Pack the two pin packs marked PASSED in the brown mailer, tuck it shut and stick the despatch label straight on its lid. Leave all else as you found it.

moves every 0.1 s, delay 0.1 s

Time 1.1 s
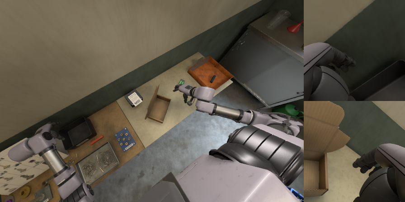C569 R550669324500600500441500581096t515488623i526605624m505606625r484606622l460602603e635610262 L351671258500600500559500419096t515512623i526395624m505394625r484394622l460398603e424638186 E465569

hold
R500497500e500497500 L500497500
R500490500e500490500 L500490500e500490500
R500482500e500482500 L500482500e500482500
R500478500e501476502 L500478500e500478500
R501479500e501477501 L500479500e500479500
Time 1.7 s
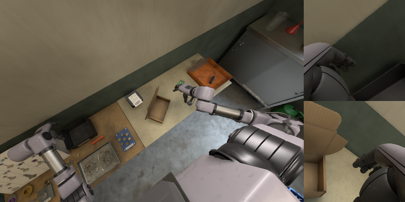C569 R553666327500600500443500582096t515488623i526605624m505606625r484606622l460602603e637609264 L352669265500600500557500418096t515512623i526395624m505394625r484394622l460398603e425637192 E465569

R501484500e499485497 L500484500e500482500
R500492500e498494497 L500492500e500490500
Re499499499
R500500500
L500499500
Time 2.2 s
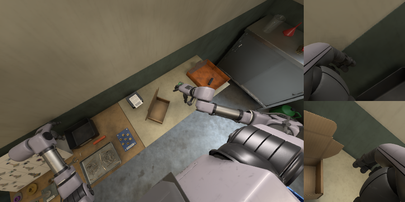C569 R553667327500600500443500582096t515488623i526605624m505606625r484606622l460602603e637609263 L353670265500600500557500418096t515512623i526395624m505394625r484394622l460398603e425637192 E465569

hold
L500499500
L511497498501502500500
L524493494502505501500
L537490491504508502500
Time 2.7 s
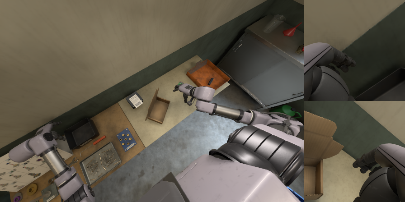C569 R553667327500600500443500582096t515488623i526605624m505606625r484606622l460602603e637609263 L356669264500600501556501417096t515512623i526395624m505394625r484394622l460398603e426637190 E465569

L545488490505511502500
L549487489505512501500
L549487489505511501500
L548487489505511501500
L548487489505511501500
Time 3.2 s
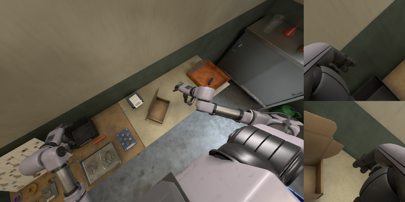C569 R553667327500600500443500582096t515488623i526605624m505606625r484606622l460602603e637608264 L380662259496599510539511408096t515512623i526395624m505394625r484394622l460398603e435643172 E465569

L549487489505512501500
L549487490505512501500
L543488491504510501500
L535491493503508500500
L521495496502505500500
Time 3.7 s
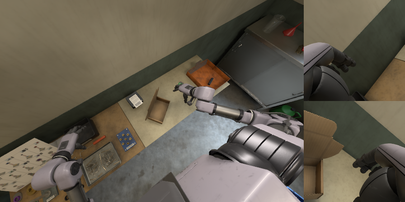C569 R553667327500600500443500582096t515488623i526605624m505606625r484606622l460602603e637608264 L404655254495598519520519404096t515512623i526395624m505394625r484394622l460398603e445644157 E465569

L507498498
hold
hold
hold
B498499504
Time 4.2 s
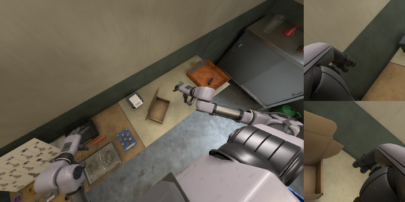C569 R553667327500600500443500582096t515488623i526605624m505606625r484606622l460602603e637609263 L408655253496598520517521404096t515512623i526395624m505394625r484394622l460398603e447644154 E465569

B493497511
L501500500 B487493520
B481490530
B476487539
B471484547
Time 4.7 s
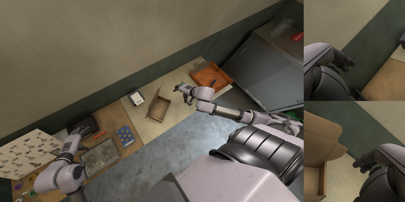C569 R551668323500600500442500582096t515488623i526605624m505606625r484606622l460602603e635610259 L406656248496598520518521404096t515512623i526395624m505394625r484394622l460398603e444645151 E465569

B466481555
B462479562
B458477569
B455474574
B454473575
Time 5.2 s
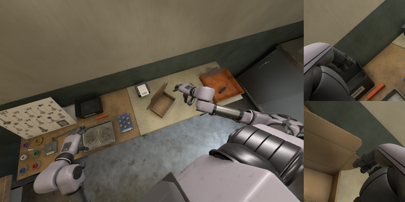C569 R548669326500600500441500580096t515488623i526605624m505606625r484606622l460602603e632610264 L405656248496598520520521404096t515512623i526395624m505394625r484394622l460398603e443645154 E465569

B452472579
B451471582
B451471582
B452471581
B452472580
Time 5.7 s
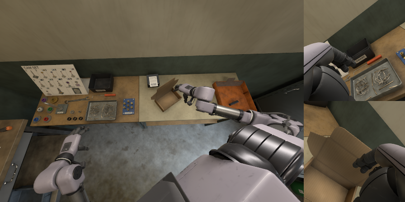C569 R547664326500600500441500581096t515488623i526605624m505606625r484606622l460602603e631606263 L403651249496598520519521404096t515512623i526395624m505394625r484394622l460398603e441640155 E465569

B452472579
B455474575
B458476569
B461478565
B465481556
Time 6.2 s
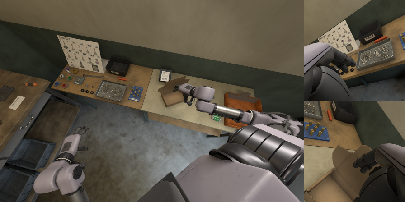C568 R551673324500600500441500581096t515488623i526605624m505606625r484606622l460602603e635614260 L407660248496598520519521404096t515512623i526395624m505394625r484394622l460398603e445649152 E465569

B470484549
B474486542
B480489533
B485492524
B491495514
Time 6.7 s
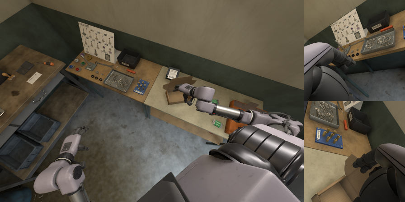C569 R551670322500600500442500581096t515488623i526605624m505606625r484606622l460602603e634612259 L406658247496598520518521404096t515512623i526395624m505394625r484394622l460398603e445647149 E465569

B497498506
hold
hold
hold
hold
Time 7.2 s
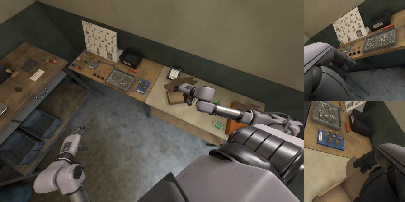C569 R554670323500600500443500582096t515488623i526605624m505606625r484606622l460602603e638611260 L409657249496598520517521404096t515512623i526395624m505394625r484394622l460398603e449646150 E465569

hold
E503500
E521500
E551500
E584500
E604500
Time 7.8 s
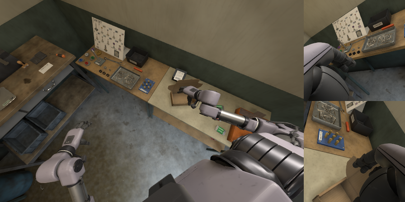C568 R561668322500600500449500586096t515488623i526605624m505606625r484606622l460602603e639610252 L410655260498598520509520403096t515512623i526395624m505394625r484394622l460398603e442645158 E472569

E608500
E591500
E558500
hold
hold
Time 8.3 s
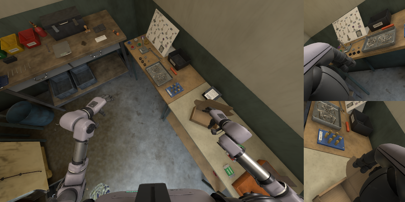C569 R593667284500600500496500600096t515488623i526605624m505606625r484606622l460602603e630609186 L431655301508598519462520410096t515512623i526395624m505394625r484394622l460398603e411644196 E499569

hold
hold
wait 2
R501503503500505500500t500502501i500499501m500498500r500498500l500499501
R501507505500511500500t500505501i500495501m500495500r500495500l501496502 L500501500
R499511507500516500500t500508501i499492501m500492500r501492500l501494503
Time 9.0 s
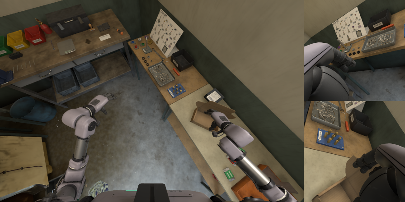C569 R596668281500600500502500600096t515488623i526605625m505606625r484606622l460602603e625612180 L434655304509598519459521411096t515512623i526395624m505394625r484394622l460398603e410644200 E500569

R501512508500518500500t500509501i499492500m500490500r501491500l501493503
R501512509500519500500t500510500i500495498m500489500r501490500l501494503
R501512509500519499500t500510500i500497498m500489500r501490500l501494502
R500513509500520499500t500511500i500496499m500490500r501489500l502493502
R501513509500520499500t500511500i499493500m500490500r501489500l502492501
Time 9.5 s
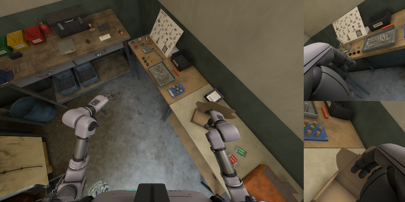C569 R596674285499600500534500594073t515503624i525592625m505590625r485591622l462592608e596639182 L434655304508598519459520411096t515512623i526395624m505394625r484394622l460398603e410644200 E500569

R501512508500519499500t500511500i499490500m500490500r501489500l502491501
R501512509500519499500t500510500i499490500m500489500r501490500l502491500
R501512509500519500500t500509500i499490500m500489500r501490500l502490500
R502512509500519500500t500509500i499489500m500495500r500495500l502490500 L500500500
R502513508500520499500t500502500i499490500m500495500r500495500l501495500
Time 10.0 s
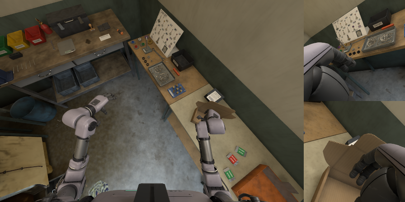C569 R596681290499600500565500576042t515519625i523578625m505573625r487574622l466577609e575649191 L434655304508598519459520411096t515512623i526395624m505394625r484394622l460398603e410644200 E500569

R501513509500519499500t500503500i500495500l501496500
R500512509500519500500i500499500m500499500
R501512509500519500500t500510498i500497499m500498499
R501512508500519499500t500501500i500499500m500499500
R501513509500519499500i500499500
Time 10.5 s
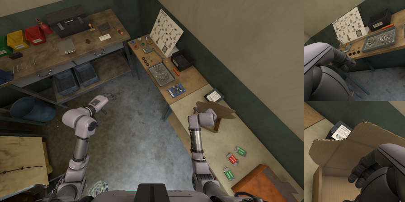C569 R597687295499600500588500548028t515526624i522569625m505569625r487569622l467570609e564652202 L434655304508598519459521411096t515512623i526395624m505394625r484394622l460398603e410644200 E500569

R501512509500519500500
R502512509500519500500
R502512508500519500500
R501512508500519500500
R501512509499519500500
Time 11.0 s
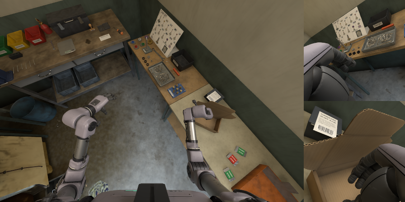C569 R598694299500600500599500514028t515525625i522568625m505568625r487569622l467570609e560652215 L434655304508598519459521411096t515512623i526395624m505394625r484394622l460398603e410644200 E500569

R501512509499519500500
R501512509500519500500 L500500500
R501512508500519500500
R501510507500516500500
R501508506500513499500
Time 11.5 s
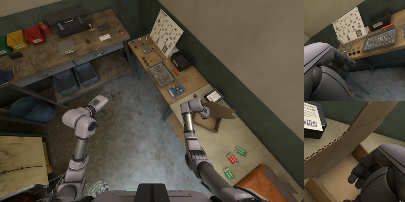C569 R598701304500600500598500479028t515525625i522568625m505568625r487569622l467570609e559649229 L434655303508598519459520411096t515512623i526395624m505394625r484394622l460398603e410644200 E500569

R501505503500507500500
R500501501500502500500
hold
hold
R499510500
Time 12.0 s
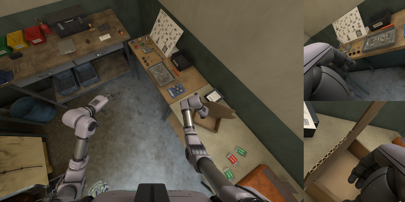C569 R598703306500600500594500467028t515525625i522568625m505568625r487569622l467570609e559648234 L434655303508598519459520411096t515512623i526395624m505394625r484394622l460398603e410644200 E500569

R500520500
R500526500
R500526501
R500525501
R500523500
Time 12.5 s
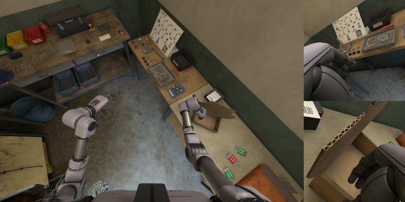C569 R598713306500600500594500467028t515525625i522568625m505568625r487569622l467570609e559647236 L434655303508598519459520411096t515512623i526395624m505394625r484394622l460398603e410644200 E500569

R500519500
R500513500
R500507500
hold
hold
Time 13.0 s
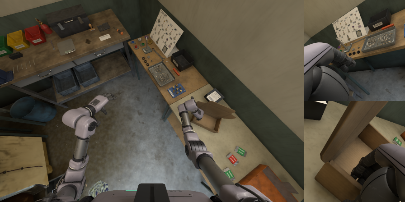C569 R598722306500600500594500467028t515525625i522568625m505568625r487569622l467570609e559646239 L434655303508598519459521411096t515512623i526395624m505394625r484394622l460398603e410644200 E500569

Rt500502500i500499500m500498500r500498500l500498500
Rt500506500i500495500m500495500r500495500l501495500
Rm500495500r500495500
Rt500505500i500495500m500495500r500495500l501495500
Rt500505500i500495500m500495500r500495500l501495500
Rt500505500i500495500m500495500r500495500l501495500
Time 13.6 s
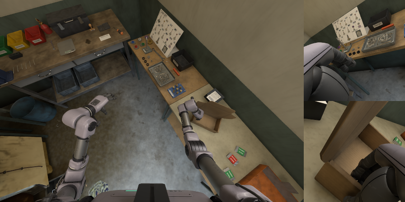C569 R598722306500600500594500467016t515532625i522563625m505562625r488562622l468563609e559646239 L434655303508598519459520411096t515512623i526395624m505394625r484394622l460398603e410644200 E500569

Rt500505500i500495500m500495500r500494500l501495500
Rt500506500i500495500m500495500r500494500l501495500
Rt500501500i500498500m500495500r501494500l501495500
Rt500503499i500498499m500499499r500495500l501494500
Rt501510496i500495498m500498498
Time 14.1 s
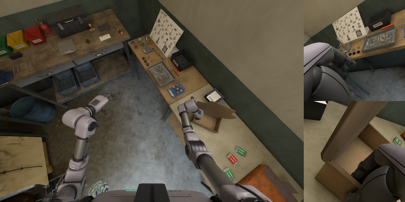C569 R598721306500600500594500467007t515535625i521558626m505556626r489554622l470555609e559646239 L434655303508598519459520411096t515512623i526395624m505394625r484394622l460398603e410644200 E500569

R499501500t502517494i499492497m500497498r500497499
R499500499500499500500t502520493i499491497m500496498r500496498
R497500496500495500500
R495500491500490500500
R494500487500485500500i499490496m500495498
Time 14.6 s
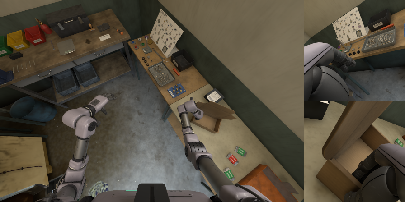C569 R598722305500600500596500472005t516537624i521558626m505556625r489552622l471552609e558647237 L434655304509598519459521411096t515512623i526395624m505394625r484394622l460398603e410644200 E500569

R494500485500482500500r500497499
R495500484500481500500
R496500483500481500500
R497500483500480500500
R498500483501480500500
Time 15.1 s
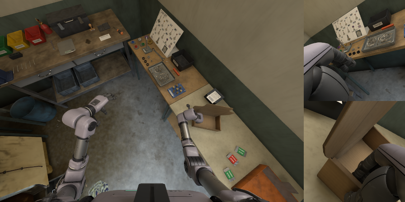C569 R595721296500600500600500505005t516537625i521558625m505555625r489552622l471552609e557651219 L434655303509598519459520411096t515512623i526395624m505394625r484394622l460398603e410644200 E500569

R500500483501481500500
R501500483500482500500
R502500483500481500500
R504500483500481501500
R505500483500481501500
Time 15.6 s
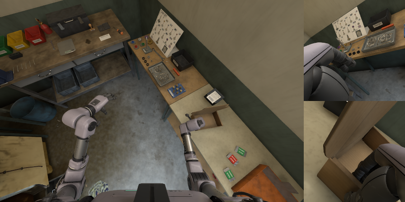C569 R595721287500600500592500540005t516537625i521558625m505555625r489552622l471552609e559652201 L434655303509598519459520411096t515512623i526395624m505394625r484394622l460398603e410644200 E500569

R506500484500481500500
R507500484500482500500t500517493m500496498
R508500485501482500500
R509500486501481500500
R510500486500481500500
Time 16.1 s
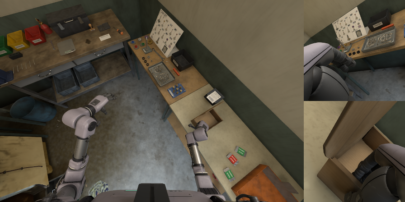C569 R599722279500600500572499569005t515537624i521558625m505555625r489552622l471552609e568649186 L434655303509598519459520411096t515512623i526395624m505394625r484394622l460398603e410644200 E500569

R512499487500481500500
R513500488500481501500
R513500488500481501500
R513500489500482500500
R514500490500481500500
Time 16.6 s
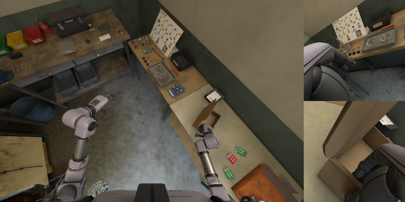C569 R605722272500600500543500590005t515537624i521558625m505555625r489552622l471552609e581643176 L434655303509598519459520411096t515512623i526395624m505394625r484394622l460398603e410644200 E500569

R516500492500481500500
R517499493500481500500
R517499494500481500500
R516500495500481500500
R517500496500481500500
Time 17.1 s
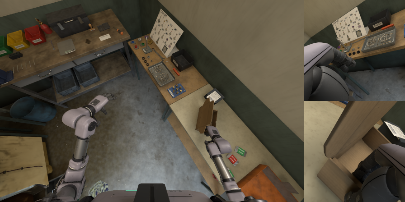C569 R614721268500600500509500600005t515537624i521558625m505555625r489552622l471552609e597635174 L434655303509598519459520411096t515512623i526395624m505394625r484394622l460398603e410644200 E500569

R517500497499481501500
R517500498499481501500
R518500500500480500500
R518500501500481500500
R517500502499481500500
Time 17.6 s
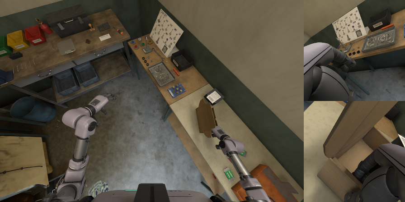C569 R623722267501600501474500597005t515537624i521558625m505555625r489552622l471552609e613626180 L434655303509598519459520411096t515512623i526395624m505394625r484394622l460398603e410644200 E500569

R517499503499481500500
R517499504500481501500
R517500506500480501500
R516500508500480500500t500517494r500496498
R515499509499480500500
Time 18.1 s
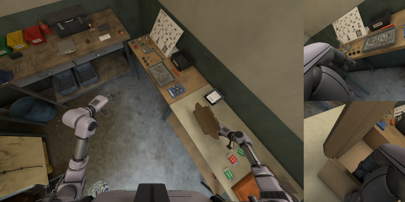C569 R632722269500600501442500582005t515537624i521558625m505555625r489552622l471552609e621622192 L434655303508598519459520411096t515512623i526395624m505394625r484394622l460398603e410644200 E500569

R515500509499481500500
R514500510500482500500
R511500509500484500500
R509500508499487500500
R505500505499492500500
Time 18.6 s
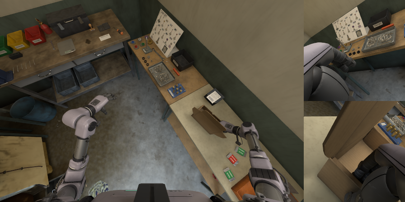C569 R639722274500600501419499559005t515537624i521558625m505555625r489551622l471552609e619626211 L434655303508598519459520411096t515512623i526395624m505394625r484394622l460398603e410644200 E500569

hold
hold
hold
Rt500513496i499492497m500498499r500498499
Rt500504499i500497499m500499500r500499500
Rt500499500i500501500m500501500r500501500
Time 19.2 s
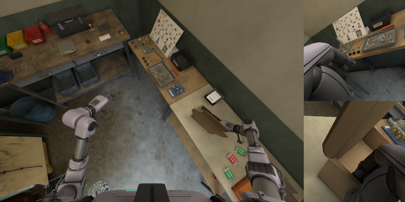C569 R640722275500600500417500555005t515537624i521558625m505555625r489551622l471552609e618627217 L434655303508598519459521411096t515512623i526395624m505394625r484394622l460398603e410644200 E500569

Rl500501500
Ri500501500m500501500r500501500l500502500
Rt500500499i500501500m500501500r500501500
Rt500497500i500503500m500503500r500503500l499504500
Rt500493500i501506500m500507500r499508500l498507500
Rt500495500i500505500r499511500l499505500
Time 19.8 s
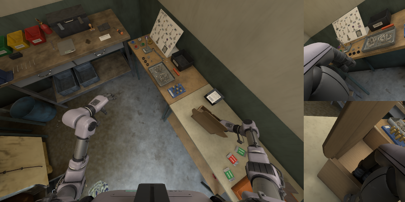C569 R640722275500600500417500555012t516533624i522562625m505558625r489555622l470555609e618627216 L434655303508598519459520411096t515512623i526395624m505394625r484394622l460398603e410644200 E500569

Ri500502500l498508500
Rm500502500l499506500
Ri500499500l499505500
R500498500
R501489500
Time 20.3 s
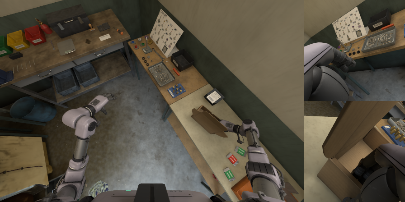C569 R640721275500600500417500555020t515529624i522565625m505564625r488564622l468565609e618627216 L434655303508598519459520411096t515512623i526395624m505394625r484394622l460398603e410644200 E500569

R501479500
R501470500
R500466500
R499468500
R499475500
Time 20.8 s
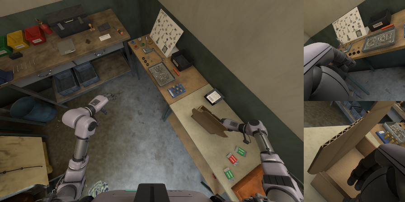C569 R640708275500600500417500555020t515529624i522564625m505564625r488565622l468566609e625619207 L434655303509598519459521411096t515512623i526395624m505394625r484394622l460398603e410644200 E500569

R499487500
hold
R500500500
hold
B501500499
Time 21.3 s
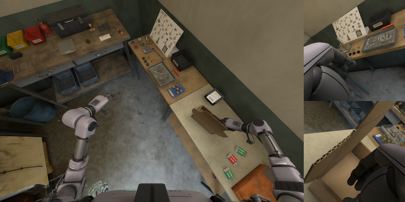C569 R640703275500600500417500555020t515529624i522564625m505564625r488565622l468566609e630613203 L434655303508598519459520411096t515512623i526395624m505394625r484394622l460398603e410644200 E500569

B502498492
B504495478
B507492462
B510488448
B512486437
